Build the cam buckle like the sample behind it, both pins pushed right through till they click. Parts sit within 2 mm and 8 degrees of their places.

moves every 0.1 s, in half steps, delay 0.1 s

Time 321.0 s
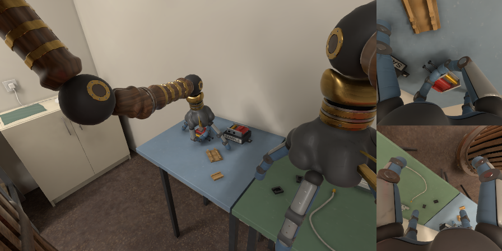C530 R549582307500600500436500577195t500390679i609500679m500609679r391500679e523508206 L506630438512599512432517429000t500508663i635500666m500491663r363500666e440535346

Lt500503500i501500500m500497500
Lt500507500i506500496m500493500r495500496
Li508500494r493500495
Li508500494r491500492
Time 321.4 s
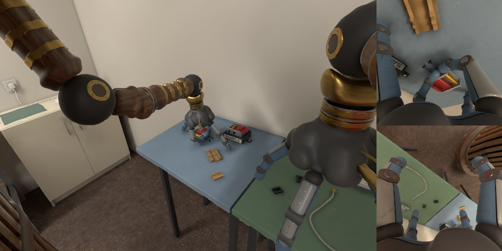C530 R549582307500600500436500577195t500390679i609500679m500609679r391500679e523508206 L506630438512599512432517429009t500514663i639500663m500486663r362500664e440535346

Li506500495r494500495
Lr495500495
L497494499499500503500i502500498
L497484499496500505500r499500499
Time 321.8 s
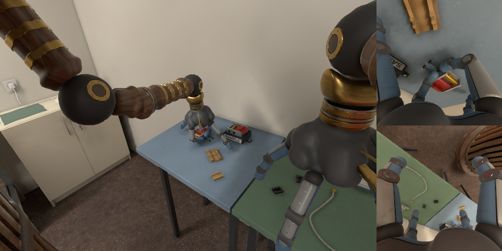C530 R549582307500600500436500577195t500390679i609500679m500609679r391500679e523508206 L506630438512599512432517429012t500516663i645500659m500484663r356500659e440535346

L498470501491500508500
L498458504485500513500r497500497
L499456503485500513500r496500496
L499464503488500511500
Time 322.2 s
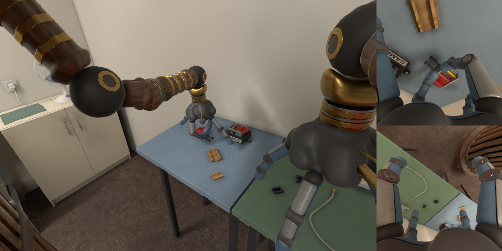C530 R549582307500600500437500577195t500390679i609500679m500609679r391500679e523508206 L506623438504600504431506428012t500516663i646500658m500484663r358500661e446532348

L498478501493500507500r497500497
hold
hold
Lr497500497
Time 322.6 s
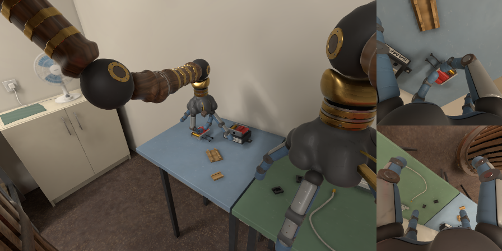C530 R549582307500600500436500577195t500390679i609500679m500609679r391500679e523508206 L506619438500600500431500428012t500516663i646500658m500484663r359500662e450529351

L497498499r497500497
L497496499r497500497
L497490499r497500497
L497486499r497500497
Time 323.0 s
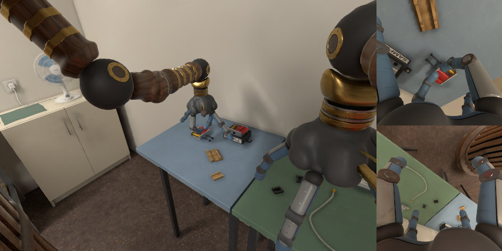C530 R549582307500600500436500577195t500390679i609500679m500609679r391500679e523508206 L506618438500600500431500428012t500516663i646500658m500484663r361500664e450529351

L497484499e511492498
L497488499r495500496
L498494501
hold
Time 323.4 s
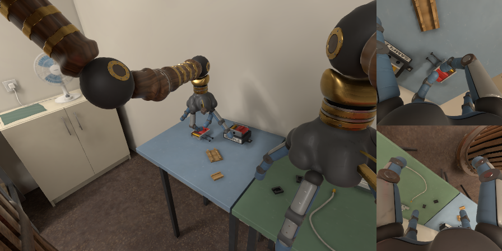C530 R549582307500600500436500577195t500390679i609500679m500609679r391500679e523508206 L506616438500600500431500428012t500516663i646500658m500484663r362500664e451528350

Lr495500496
Lr496500496
Lt500504503m500496503
Lt500524514m500476514r496500496
Lt500551520m500442521r497500497
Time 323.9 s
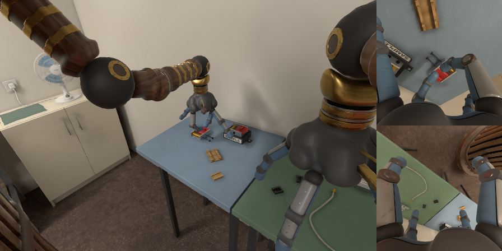C530 R549582307500600500436500577195t500390679i609500679m500609679r391500679e523508206 L506616438500600500431500428016t500518665i646500658m500482665r358500661e451528350

Lt500572515m500419514
Lt500567503m500434503
Lt500546495m500456494r497500497
Lt500522495m500481495
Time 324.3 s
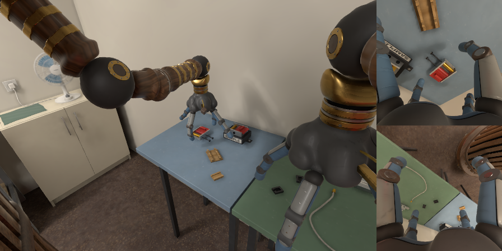C530 R549582307500600500436500577195t500390679i609500679m500609679r391500679e523508206 L506616438500600500431500428159t500588684i646500658m500409684r359500662e451528350

Lr497500497
Lr497500497
Lt500493500m500502499r494500495
L497498499500492500500t500484500m500508500
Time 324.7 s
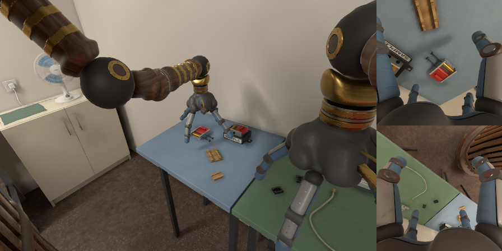C530 R549582307500600500436500577195t500390679i609500679m500609679r391500679e523508206 L506616438500600500431500428195t500610679i646500658m500391679r361500663e451528350

L496498501500484500500t500486500m500511500
L494498502500470500500m500511500
L493500505500456500500t500496500m500511500
L493500505500444500500t500497500m500511500
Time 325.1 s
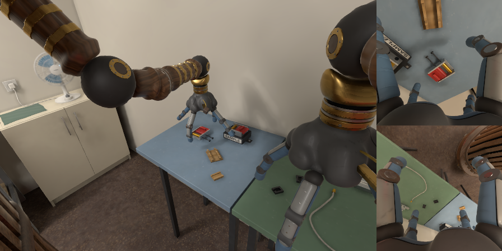C530 R549582307500600500436500577195t500390679i609500679m500609679r391500679e523508206 L505616438500600500440500420173t500594679i646500658m500402679r355500658e453527349

L493500505500436500500t500495500m500511500e533472494
L492498506500432500500t500494500m500511500e535470495
L492498506500430500500t500493500m500511500e534470496
L492500506500430500500t500493500m500511500e530472498
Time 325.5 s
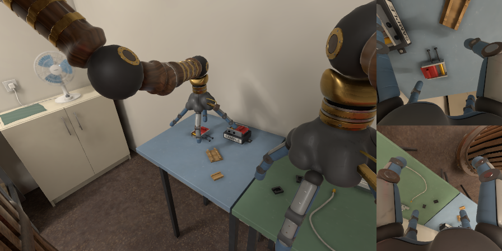C530 R549582307500600500436500577195t500390679i609500679m500609679r391500679e523508206 L505616439500600500484500401154t500589679i646500658m500415679r354500658e459522348

L493498505500430500500t500493500m500511500e530472501
L491498504500432500500t500493500m500504500e528472502
L491500504500434500500t500492500m500505500e527472503
L493500505500440500500t500492500e523474506
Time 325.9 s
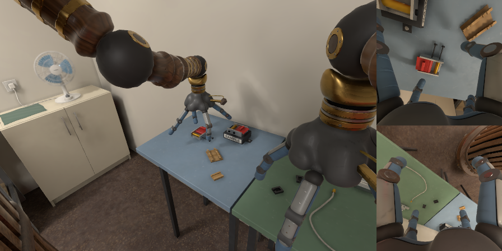C530 R549582307500600500436500577195t500390679i609500679m500609679r391500679e523508206 L503616440500600500537500407134t500580679i646500658m500427679r354500658e465516348

L495498503501452502500t500492500e519480506
L495498503501466502500i498500502m500514498r501500501
L496498501500480500500t500500499i501500500m500501500r500500499
L496500501500490500500t500496499i500500501m500504499
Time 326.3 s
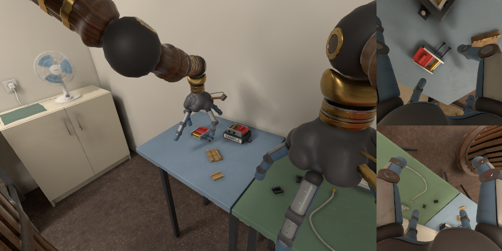C530 R549582307500600500436500577195t500390679i609500679m500609679r391500679e523508206 L503616441500600500570500429116t500570679i645500658m500435678r355500658e470511348

Lt500499500i501500499m500494501
Lm500496500r495500496
Li501500499r495500496
hold
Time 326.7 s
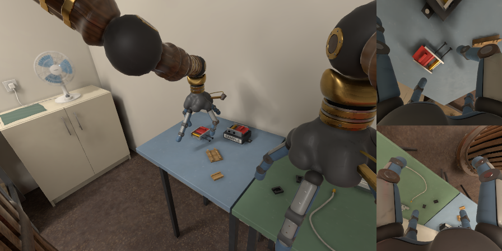C530 R549582307500600500437500577195t500390679i609500679m500609679r391500679e523508206 L502616441500600500572500431118t500569679i646500658m500432679r359500662e470511348

hold
hold
L497506499
L497516499
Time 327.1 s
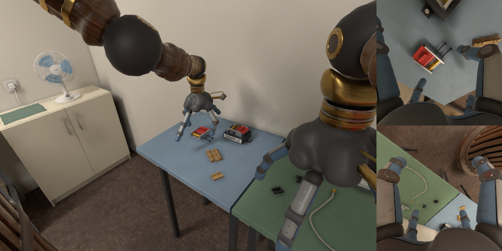C530 R549582307500600500436500577195t500390679i609500679m500609679r391500679e523508206 L502617441500600500572500431120t500570679i646500657m500430679r354500658e470511348

L496528501
L498538501
L500536500
L497528499
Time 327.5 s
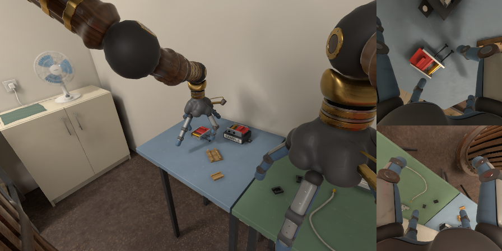C530 R549582307500600500436500577195t500390679i609500679m500609679r391500679e523508206 L503624441499600500572500431120t500570679i646500657m500430679r354500658e468513351

L497518499
L497510499
hold
hold
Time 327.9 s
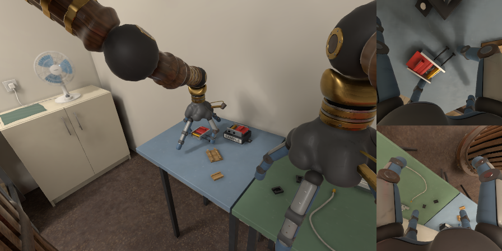C530 R549582307500600500436500577195t500390679i609500679m500609679r391500679e523508206 L502627441499600500572500431120t500570679i646500657m500430679r354500658e467515352

Lt500497500m500503500
Li499500501
Lt500493499i496500504m500510499r503500502
Lt500499500i500500501m500501500r500500499
Lt500495499i498500502m500507499r502500502
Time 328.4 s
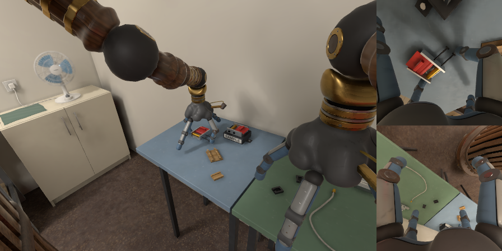C530 R549582307500600500436500577195t500390679i609500679m500609679r391500679e523508206 L502627441500600500572500431109t500564678i644500659m500436678r356500659e467515352

Lt500498500i502500498m500501500r498500498
Lt500496500i501500499m500506500r500500501
Lt500492499i498500502m500512498r504500503
Lt500498501i502500498m500499501r498500498
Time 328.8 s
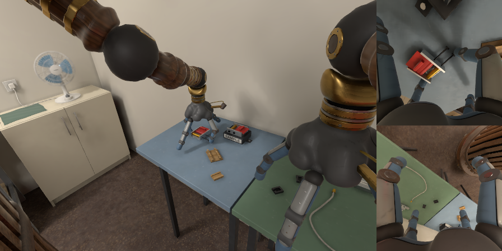C530 R549582307500600500436500577195t500390679i609500679m500609679r391500679e523508206 L502627441500600500572500431104t500562678i644500660m500438678r356500660e467515352

L497498502t500499500m500501500
L493498505t500497500i501500499m500504500r501500501
L491500504t500492498i497500503m500512498r508500506
L491500504i492500506r508500506
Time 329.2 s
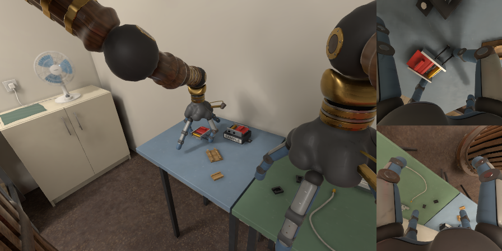C530 R549582307500600500437500577195t500390679i609500679m500609679r391500679e523508206 L502627442500600500572500431099t500559679i642500661m500441678r356500659e467515353

L492498506t500490498i491500507m500513497r508500506
L490498507t500494499i492500506m499508498r508500506
L490498507t500494499i492500505m499510498r508500505
L492498506t500496499i492500505m500506498r508500505
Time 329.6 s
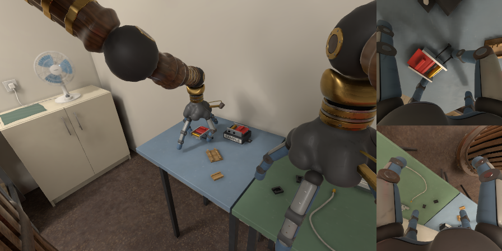C530 R549582307500600500436500577195t500390679i609500679m500609679r391500679e523508206 L500627443500600500572500430090t500556678i632500669m500446678r368500668e467515353

L492498506t500494499m500509498r508500505
L490498507t500493498i493500504m500510497r508500505
Lt500487498m500516497r509500505
Lr508500504
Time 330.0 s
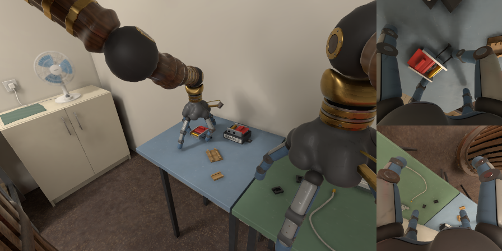C530 R549582307500600500436500577195t500390679i609500679m500609679r391500679e523508206 L499627444500600500572500430089t500555678i624500673m500446677r376500673e466516354

Li496500502
Lt500488497m500517495r504500502
hold
L496500501t500481494i499500500m500529490r499500500
L494500502t500471489m500542482
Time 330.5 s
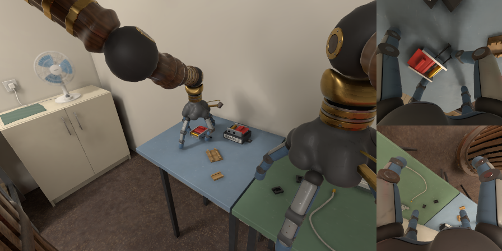C530 R549582307500600500436500577195t500390679i609500679m500609679r391500679e523508206 L499627444500600500572500430087t500553678i620500676m500447678r384500677e466516354

L495498503t500477492i497500501m500533487r503500501
L495498503t500478491i496500501m500530487r502500500
Lt500481491m500524489
L496498501t500474490i498500501m500530487
